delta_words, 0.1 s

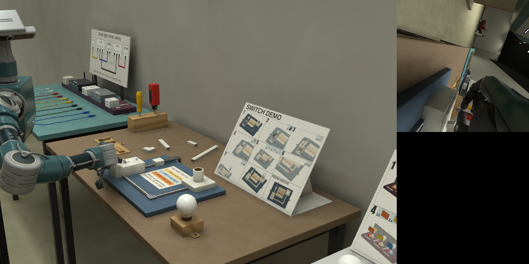R -313 630 1630, 45 42 79, -86 -1 50, 0, tips 18 36 106, 19 55 108, 6 44 68, -10 41 60, -21 40 54. Base. Camera 688, 0 31 95, 100 1 0

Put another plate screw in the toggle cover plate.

R down 2t499502499i500497498m500500500r500500500l500500500 B500500500
